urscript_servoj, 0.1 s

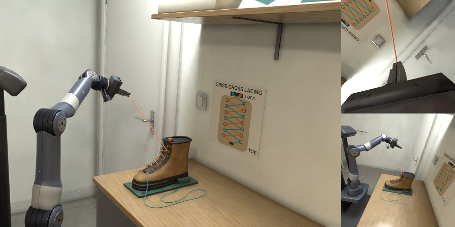R joints -44 12 50 -42 61 155, 529 269 383, 93 9 -34, -35 41 -84, 1. Torso joints 263. Base. Camera -205 -1167 642, 56 80 -21, 83 -56 6
servoj([-0.7661, 0.2160, 0.8688, -0.7362, 1.0600, 2.7123])
rq_move(252)
set_torso([0.263])
set_base([0.000, 0.000, 0.0000])

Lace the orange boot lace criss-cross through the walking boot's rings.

servoj([-0.7715, 0.2119, 0.8864, -0.7436, 1.0417, 2.7222])
rq_move(255)
set_torso([0.289])
set_base([0.000, 0.000, -0.0004])
